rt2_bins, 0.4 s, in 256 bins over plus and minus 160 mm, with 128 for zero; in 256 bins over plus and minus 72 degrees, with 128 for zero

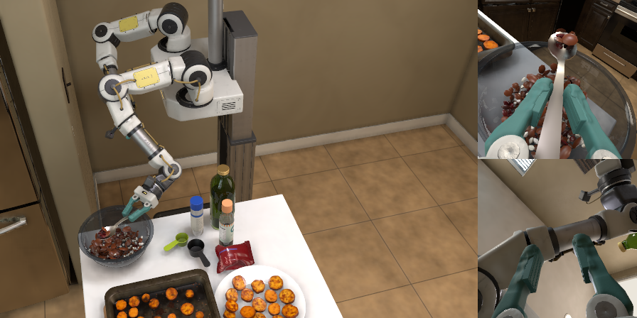R 310 211 217, 8 97 23, -45 24 -86, 30. L 347 521 136, 78 59 -22, 61 -79 1, 10. Camera 370 1631 1346, -23 -70 -67, -96 28 3

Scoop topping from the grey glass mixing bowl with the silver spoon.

0 128 128 128 128 128 128 149 92 158 138 127 129 150 255
